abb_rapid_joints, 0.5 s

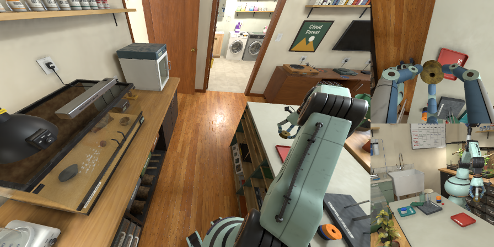R joints 66 49 60 8 69 68, 259 -587 183, 0 2 -100, -73 -69 -1, 45, tips 0 -31 146, 26 15 146, -26 14 146. Torso joints 283. Base. Camera 48 177 739, 66 -29 -69, -41 -91 0
MoveAbsJ [65.8,49.3,59.5,7.9,69.0,68.1], vmax, fine, tool0;
g_MoveTo 44.5;
Set_thumb [0.0,-30.8,146.0];
Set_index [26.0,15.2,146.3];
Set_middle [-26.2,14.4,146.4];
Set_torso [283.1];
Set_base [0.0,0.0,0.0];

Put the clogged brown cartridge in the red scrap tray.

MoveAbsJ [72.0,59.7,53.9,8.1,65.0,28.5], vmax, fine, tool0;
g_MoveTo 30.0;
Set_thumb [0.0,-20.1,142.3];
Set_index [13.6,7.8,142.0];
Set_middle [-14.1,6.3,141.6];
